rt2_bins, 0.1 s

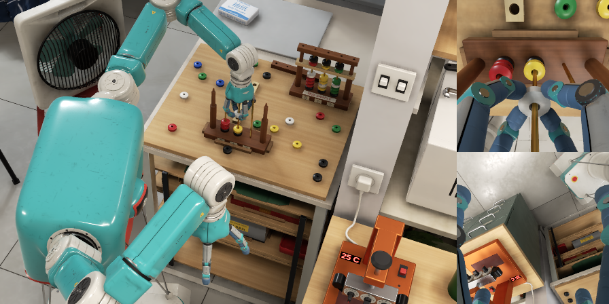R 349 -296 1197, 0 0 -100, 0 100 0, 126, tips 0 -73 123, 72 0 123, 0 72 123, -72 0 123. L 385 387 881, -1 0 -100, 89 46 -1, 22, tips 0 19 123, 17 0 123, 0 -16 123, -18 0 123. Base. Camera 402 -1031 2349, -2 65 -76, 100 6 3

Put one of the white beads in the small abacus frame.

0 128 128 128 128 128 128 0 128 128 128 128 128 128 128 128 128 128 128 128 128 128 128 128 128 128 241 128 128 128 128 128 128 128 128 128 128 128 128 128 128 128
